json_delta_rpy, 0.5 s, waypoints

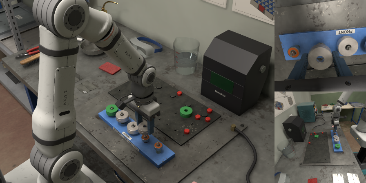R 399 -3 1006, 0 0 -100, 11 99 0, 49. Base. Camera -208 -612 1823, 55 57 -61, 69 -72 -5

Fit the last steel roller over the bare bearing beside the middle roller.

{"arm": {"position": {"x": 0.1, "y": 0.9, "z": -40.8}, "grip": 0.32}}
